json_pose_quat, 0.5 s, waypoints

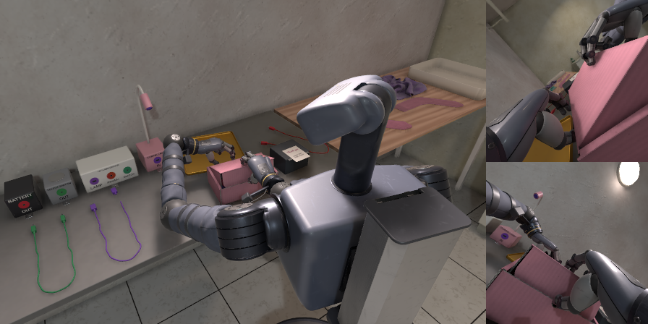R 487 92 908, 74 10 -67, 66 9 74, 49, tips 15 14 124, 24 79 125, 6 79 125, -10 40 66, -21 39 60. L 624 139 865, 2 -50 -86, -5 86 -50, 37, tips 15 -21 124, 24 -73 126, 6 -73 125, -10 -40 66, -21 -39 60. Base. Camera -374 340 1588, 78 -21 -58, -28 -96 -2
{"right": {"position": [0.487, 0.092, 0.908], "rotation": [0.267, 0.601, 0.688, 0.306], "gripper": 0.049, "thumb": [0.015, 0.014, 0.124], "index": [0.024, 0.079, 0.125], "middle": [0.006, 0.079, 0.125], "ring": [-0.010, 0.040, 0.066], "little": [-0.021, 0.039, 0.060]}, "left": {"position": [0.624, 0.139, 0.865], "rotation": [0.005, -0.025, 0.965, -0.261], "gripper": 0.037, "thumb": [0.015, -0.021, 0.124], "index": [0.024, -0.073, 0.126], "middle": [0.006, -0.073, 0.125], "ring": [-0.010, -0.040, 0.066], "little": [-0.021, -0.039, 0.060]}, "base": [0.000, 0.000, 0.000]}

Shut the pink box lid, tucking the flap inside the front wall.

{"right": {"position": [0.470, 0.090, 0.897], "rotation": [0.236, 0.615, 0.704, 0.267], "thumb": [0.014, 0.015, 0.124], "index": [0.024, 0.078, 0.126], "middle": [0.006, 0.079, 0.126], "little": [-0.022, 0.040, 0.059]}, "left": {"position": [0.624, 0.139, 0.864], "rotation": [0.008, -0.024, 0.966, -0.257], "thumb": [0.015, -0.020, 0.124], "index": [0.024, -0.073, 0.125], "ring": [-0.010, -0.041, 0.066]}}
